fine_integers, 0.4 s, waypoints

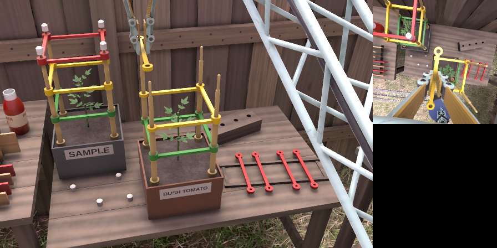R 730 -704 554, 0 0 -100, -86 -52 0, 10. Base. Camera 289 210 1000, 26 -77 -58, -95 -33 1
73048,-70450,55366,27347,-15416,41,1046,0,0,0

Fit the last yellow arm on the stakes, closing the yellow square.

71768,-68448,54798,27421,-15302,50,0,-3,-1,0
